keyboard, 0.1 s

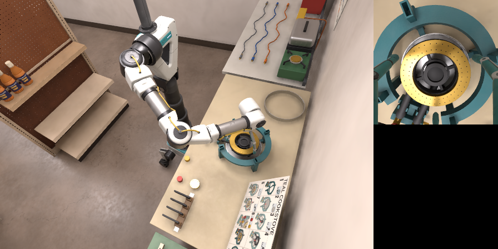R 173 1108 626, -1 100 0, -55 0 -83, 175, tips 0 -96 199, 82 47 199, -82 47 200. Base. Camera 1222, -12 82 56, 99 14 0

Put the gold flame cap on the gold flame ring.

> a10 r17 s7 k1 l1 x10 thumb 0 6 0 index -5 -3 0 middle 5 -3 0
